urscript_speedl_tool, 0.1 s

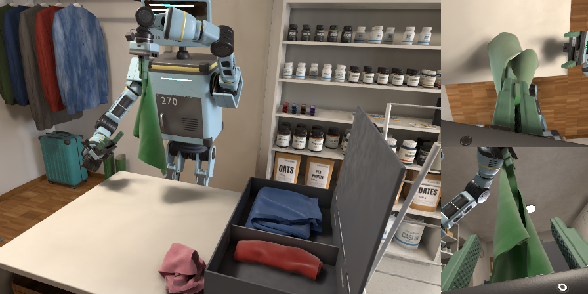R -453 412 1200, 65 -73 -23, -35 -1 -94, 81. L -294 138 1140, -7 99 -8, -82 -1 57, 3. Base. Camera 1467, 1 35 94, 100 -4 0

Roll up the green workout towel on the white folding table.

speedl(in_tool([0.000, 0.000, 0.000, 0.00, 0.00, 0.00]), a=5) # right
rq_move(68) # right
speedl(in_tool([-0.002, -0.004, 0.003, -0.05, 0.00, 0.49]), a=5) # left
rq_move(254) # left
set_base([0.000, 0.000, 0.00])
